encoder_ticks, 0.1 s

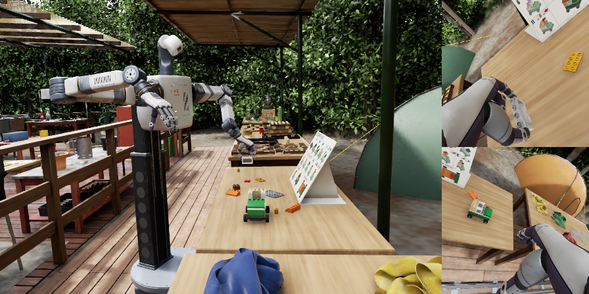R joints 82 115 -71 131 -92 61 -160, 359 -450 356, 0 0 -100, 100 0 0, 96, tips 15 -12 123, 21 106 124, 4 106 125, -13 107 122, -28 104 102. L joints 37 92 -90 137 2 -57 105, 324 379 95, 0 0 -100, -94 -35 0, 40, tips 15 -9 124, 16 -81 125, 6 -45 63, -10 -43 56, -22 -42 51. Torso joints 728. Base. Camera 1135 -1437 468, -47 87 -15, 88 47 -4
2981,3357,1237,3541,1005,2743,225,96,15,-12,123,21,106,124,4,106,125,-13,107,122,-28,104,102,2469,3096,1027,3602,2076,1404,3239,40,15,-9,124,16,-81,125,6,-45,63,-10,-43,56,-22,-42,51,728,0,0,2048

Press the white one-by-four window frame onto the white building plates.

2981,3357,1237,3541,1005,2743,225,96,15,-12,123,21,106,124,4,106,125,-13,107,122,-28,104,102,2471,3100,1037,3596,2078,1459,3173,25,16,-30,122,17,-61,122,6,-45,62,-10,-44,55,-21,-42,51,728,0,0,2048
